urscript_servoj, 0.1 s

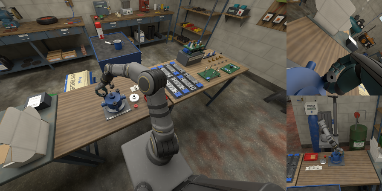R joints 14 35 34 85 18 49 -71, 526 186 131, -1 -1 -100, 28 96 -1, 23, tips 12 19 104, 20 54 105, 6 55 105. Torso joints 513. Base. Camera 8 125 660, 56 -28 -78, -45 -89 0
servoj([0.2470, 0.6037, 0.5918, 1.4800, 0.3075, 0.8488, -1.2479])
rq_move(181)
set_thumb([0.012, 0.019, 0.104])
set_index([0.020, 0.054, 0.105])
set_middle([0.006, 0.055, 0.105])
set_torso([0.513])
set_base([0.000, 0.000, 0.0000])

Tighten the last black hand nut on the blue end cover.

servoj([0.0493, 0.3740, 0.3746, 1.7521, 0.2666, 0.4598, -0.6369])
rq_move(230)
set_thumb([0.014, 0.034, 0.100])
set_index([0.019, 0.048, 0.104])
set_middle([0.005, 0.050, 0.103])
set_base([0.000, 0.000, -0.0001])
